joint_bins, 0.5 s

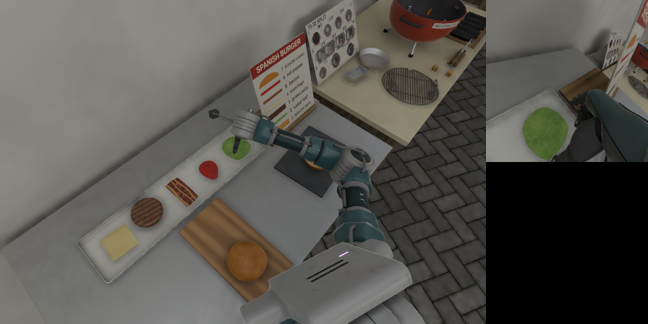R joints 57 57 -52 98 37 -95 92, 596 -351 79, 12 9 -99, 49 -87 -2, 72, tips 15 -12 123, 16 106 124, 6 44 74, -10 40 66, -22 39 59. Torso joints 678. Base. Camera 127 94 878, 40 -40 -83, -66 -75 4

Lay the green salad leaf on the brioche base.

127 123 125 119 124 134 124 192 128 128 128 128 128 128 128 128 128 128 128 128 128 128 128 128 128 128 128
